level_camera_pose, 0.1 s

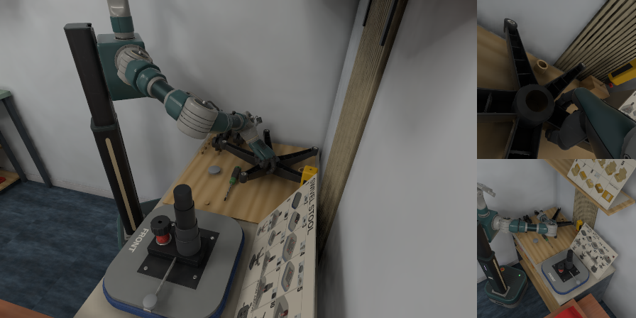R 126 663 891, -1 100 -1, 84 0 -54, 36, tips 16 20 125, 23 72 126, 5 71 125, -10 40 58, -22 41 53. Base. Camera 1429, 1 57 82, 100 -2 0
R531666473499600499584500446036t500500500i500500500m500500500r500500500l500500500 B500500500

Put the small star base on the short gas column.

R530658472500600499584500446021t503541484i498479494m500481492r500501499l500501498
